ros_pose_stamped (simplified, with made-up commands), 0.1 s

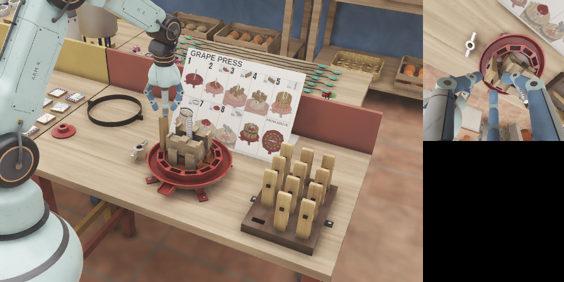R 469 -110 214, -1 1 -100, 3 -100 -1, 37, tips 0 -31 146, 21 13 146, -20 12 146. Base. Camera -554 -740 946, 74 35 -58, 43 -90 2
pose: {position: {x: 0.4695, y: -0.1103, z: 0.2144}, orientation: {x: -1.000, y: -0.013, z: 0.006, w: 0.006}}
gripper: {position: 0.0366}
thumb: {thumb_x: 0.0000, thumb_y: -0.0310, thumb_z: 0.1464}
index: {index_x: 0.0212, index_y: 0.0129, index_z: 0.1456}
middle: {middle_x: -0.0198, middle_y: 0.0116, middle_z: 0.1457}
base: {forward: 0.0000, left: 0.0000, turn_left: 0.000}

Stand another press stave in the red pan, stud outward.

pose: {position: {x: 0.4649, y: -0.1376, z: 0.2414}, orientation: {x: -0.998, y: -0.070, z: 0.006, w: 0.005}}
gripper: {position: 0.0376}
thumb: {thumb_x: 0.0000, thumb_y: -0.0267, thumb_z: 0.1462}
index: {index_x: 0.0232, index_y: 0.0139, index_z: 0.1466}
middle: {middle_x: -0.0220, middle_y: 0.0129, middle_z: 0.1461}
base: {forward: -0.0001, left: -0.0002, turn_left: 0.000}
